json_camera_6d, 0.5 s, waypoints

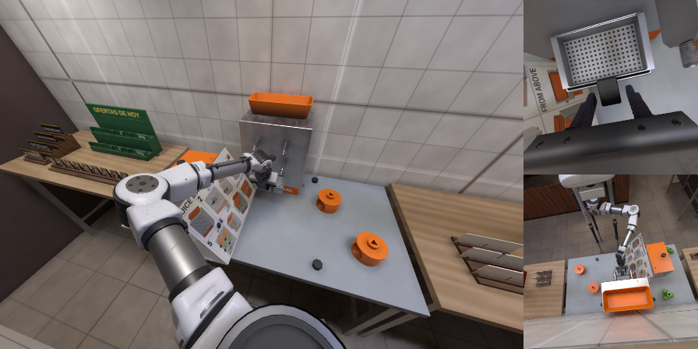R 20 60 808, 11 48 87, 96 17 -22, 53. Base. Camera 719, 0 -76 -65
{"arm": {"position": [0.020, 0.060, 0.808], "rotation": [0.252, -0.861, 0.442, 0.961, 0.170, -0.216], "gripper": 0.053}, "base": [0.000, 0.000, 0.000]}

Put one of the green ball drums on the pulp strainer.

{"arm": {"position": [-0.014, 0.071, 0.734], "rotation": [0.251, -0.861, 0.442, 0.962, 0.170, -0.216], "gripper": 0.071}, "base": [0.000, 0.000, 0.000]}
